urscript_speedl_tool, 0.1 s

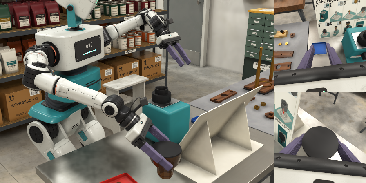R 105 602 953, 74 65 -18, -24 0 -97, 105. L 225 443 1538, 53 67 -52, -70 0 -71, 44. Base. Camera 729, 0 36 93, 100 1 0

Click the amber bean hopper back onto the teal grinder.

speedl(in_tool([0.065, -0.086, -0.183, 0.11, 0.01, -0.10]), a=5) # right
rq_move(66) # right
speedl(in_tool([0.000, 0.000, 0.000, 0.00, 0.00, 0.00]), a=5) # left
rq_move(168) # left
set_base([0.000, 0.000, 0.00])
